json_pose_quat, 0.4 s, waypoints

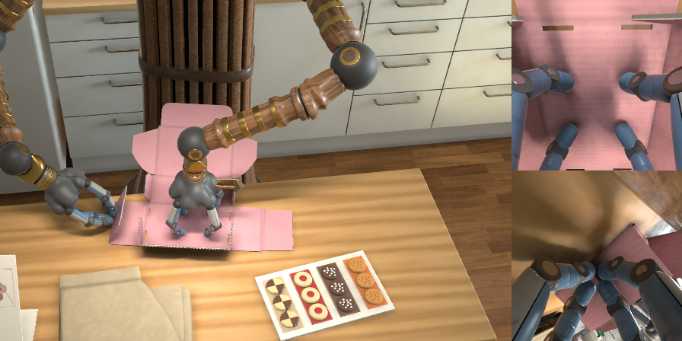R 577 -160 883, -2 74 -67, -2 67 74, 11, tips 0 -16 179, 16 0 179, 0 15 178, -16 0 179. L 568 70 871, 0 0 -100, 69 72 0, 77, tips 0 48 179, 48 0 179, 0 -49 179, -48 0 179. Base. Camera 1837 226 2365, -70 0 -71, -5 100 5
{"right": {"position": [0.577, -0.160, 0.883], "rotation": [0.005, 0.012, -0.914, -0.407], "gripper": 0.011, "thumb": [0.000, -0.016, 0.179], "index": [0.016, 0.000, 0.179], "middle": [0.000, 0.015, 0.178], "ring": [-0.016, 0.000, 0.179]}, "left": {"position": [0.568, 0.070, 0.871], "rotation": [0.000, 0.374, 0.927, 0.001], "gripper": 0.077, "thumb": [0.000, 0.048, 0.179], "index": [0.048, 0.000, 0.179], "middle": [0.000, -0.049, 0.179], "ring": [-0.048, 0.000, 0.179]}, "base": [0.000, 0.000, 0.000]}

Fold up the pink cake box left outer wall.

{"right": {"position": [0.577, -0.156, 0.873], "gripper": 0.013, "middle": [0.000, 0.017, 0.179]}, "left": {"position": [0.566, 0.070, 0.857], "rotation": [0.002, 0.373, 0.928, 0.001], "gripper": 0.084, "thumb": [0.000, 0.051, 0.180], "index": [0.051, -0.001, 0.181], "middle": [-0.002, -0.051, 0.181], "ring": [-0.054, -0.004, 0.181]}}
